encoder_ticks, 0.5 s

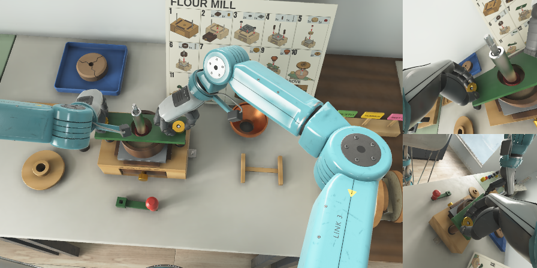R joints 84 26 -91 76 116 -64 -64, 477 -60 168, 0 -2 -100, -26 97 -1, 21, tips 16 28 124, 24 64 125, 6 65 125. L joints 97 30 -111 113 48 -80 108, 477 120 168, 0 0 -100, -97 -26 0, 20, tips 16 -30 124, 24 -65 125, 5 -65 125. Torso joints 408. Base. Camera 119 -123 918, 42 1 -91, 6 -100 2
3006,2346,1011,2913,3363,1318,1319,21,16,28,124,24,64,125,6,65,125,3150,2385,788,3338,2594,1133,3282,20,16,-30,124,24,-65,125,5,-65,125,408,0,0,2048

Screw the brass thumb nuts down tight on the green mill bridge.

3226,2402,685,3178,3100,1727,2099,8,15,36,122,23,61,124,6,61,124,3209,2509,715,3345,2626,1527,2798,7,15,-36,122,23,-62,124,6,-62,124,407,0,0,2048
